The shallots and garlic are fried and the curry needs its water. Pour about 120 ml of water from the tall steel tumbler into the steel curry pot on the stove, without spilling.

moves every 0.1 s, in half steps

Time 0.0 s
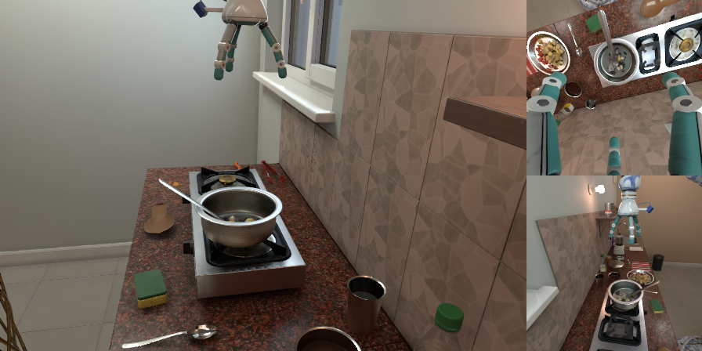C522 R490524456500600500554500584142t500418647i571541647m429541647e434454422

R496498499t500501500i499500500m501500500
R499496497501504498500t500512500i490494500m510494500
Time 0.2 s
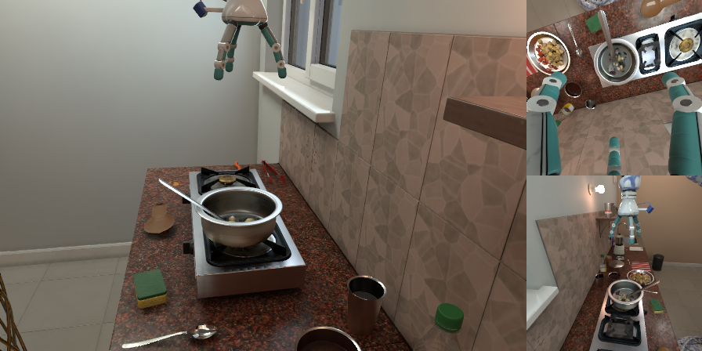C522 R490524456500600500554500584142t500419647i570540647m430540647e434454422

R504496493504510501500
R514494483509522501500t500507500i496498500m504498500
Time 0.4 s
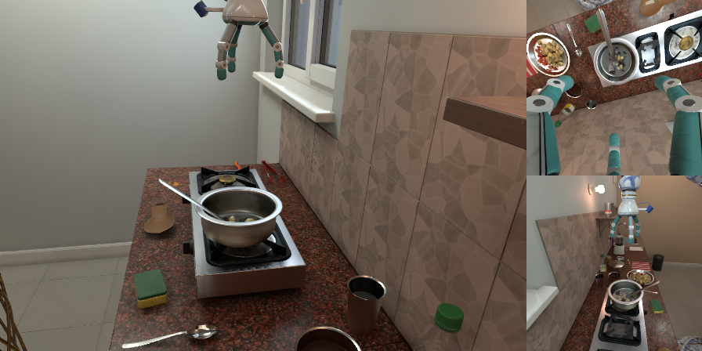C522 R491524455500600501557499582126t500429647i561535647m439535647e434454421

R525494471514536500500t500505501i492496502m508496502
R535492459521550502500t500499500i498499500m502499500e529552428
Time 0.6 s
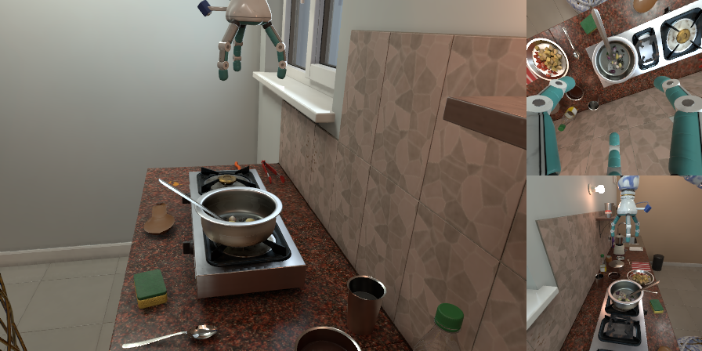C522 R493524453500600505565496576121t500431648i559534648m441534648e435454419

R544490450526562501500t500500499
R549488446529570503500t500501500i499499500m501499500
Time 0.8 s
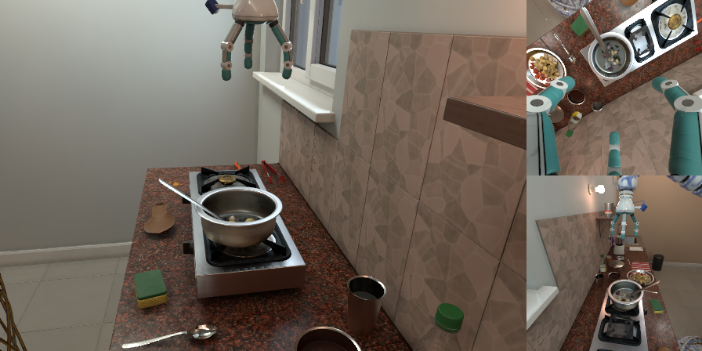C522 R497523450501599512576492564121t500430647i559534648m441534648e437459413

R549492442531574504500t500513501i484491501m516491501
R552490441532576502500t500501500i500500499m500500499
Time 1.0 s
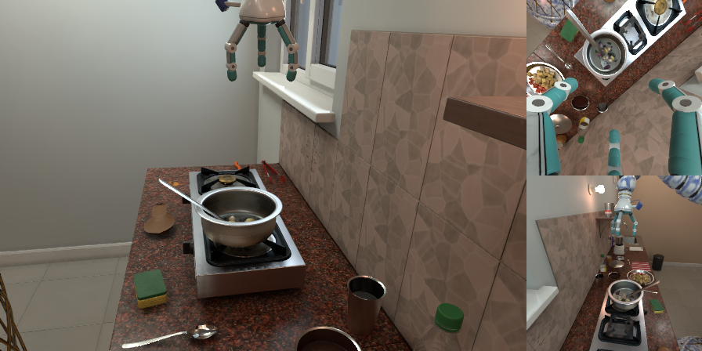C522 R501522445504598520588487546105t500437648i551530648m449530648e440465406

R551492443532578502500t500507500i493496500m507496500
R548490443530578501500t500494499i509505498m491505498
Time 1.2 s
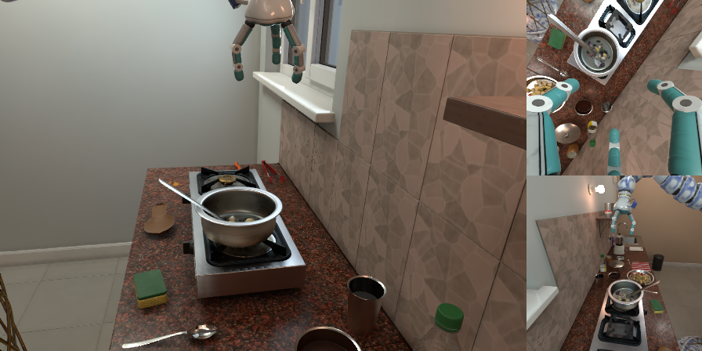C522 R506521441508596527595485525106t500437648i552530648m448530648e441470400

R547492445529578503500
R545490448530576501500
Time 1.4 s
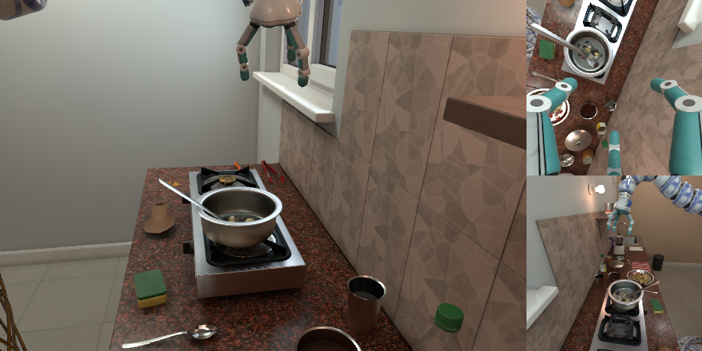C522 R510520437514594532599484504118t500432647i558533647m442533647e441476395

R545490448532576502500
R546492447532576502500
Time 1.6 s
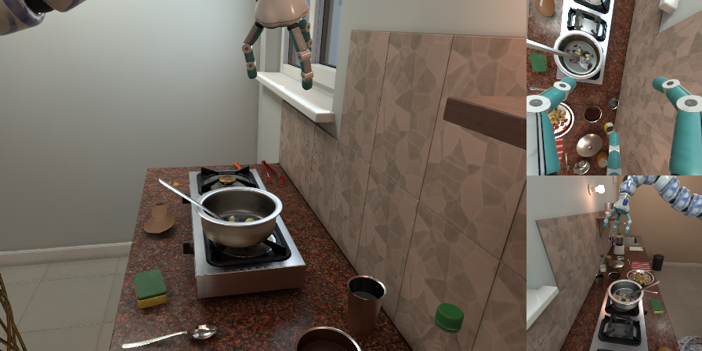C522 R513520433520591537597485482121t500432647i559534646m441534646e441480391

R546490449532576502500
R545488451530578501500
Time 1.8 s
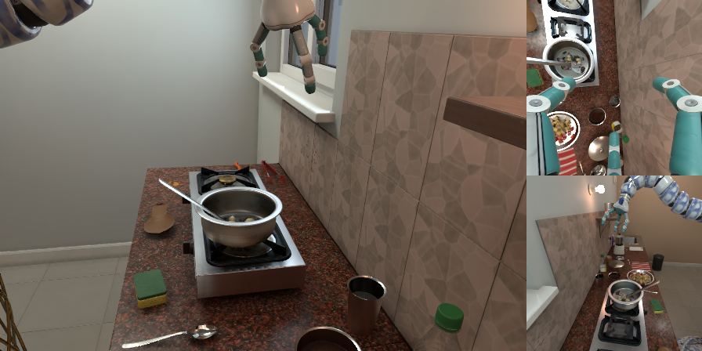C522 R518519428528588539591488461121t500432647i559534646m441534646e441484386

R542490456530578501500
R540494455530578501500
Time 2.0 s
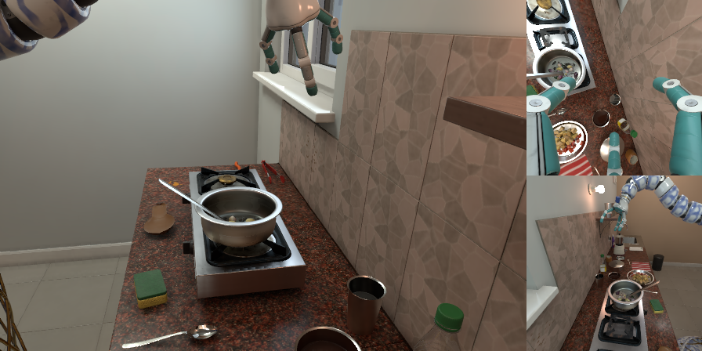C522 R521519425536585539581493442121t500432647i559534646m441534646e440488384

R542492456532576502500
R542488456532576500500
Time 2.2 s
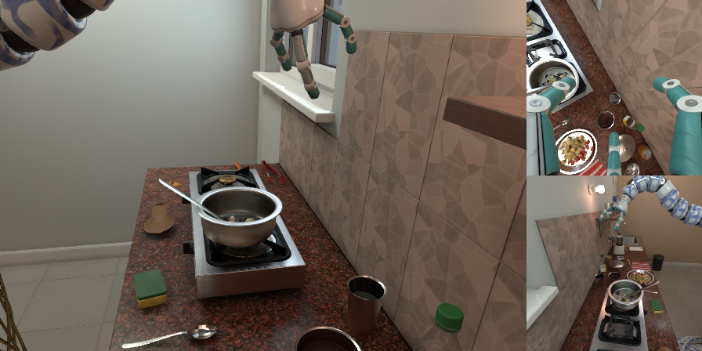C522 R525517421543582538567499426121t500432647i559534646m441534646e438492382

R541490458530576501500
R539494461530576501500
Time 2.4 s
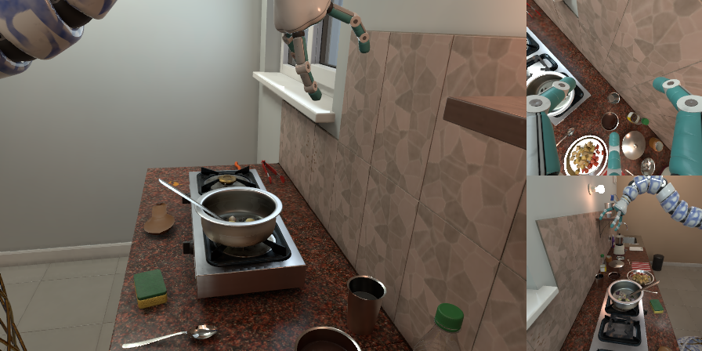C522 R528517418550579535551506414121t500432647i559534646m441534646e437494381

R539492461530578501500
R540492459530578501500
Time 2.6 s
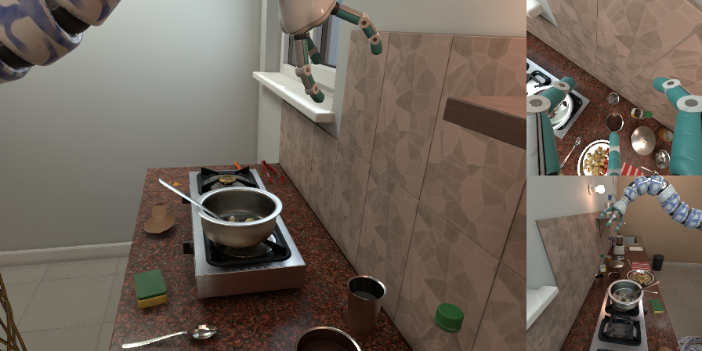C522 R532517414557576530532514406121t500432647i559534646m441534646e436497382

R537490463532578500500
R536488464529574500500e488498533
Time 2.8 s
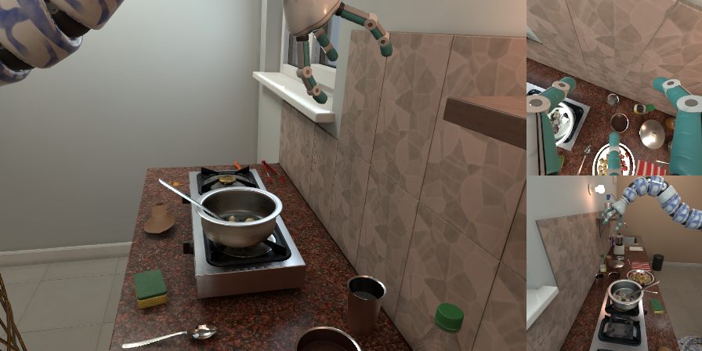C522 R535516411562574524512522403121t500432647i559534646m441534646e436498383

R531490468527568499500e489492538
R523492477522556500500e491488538
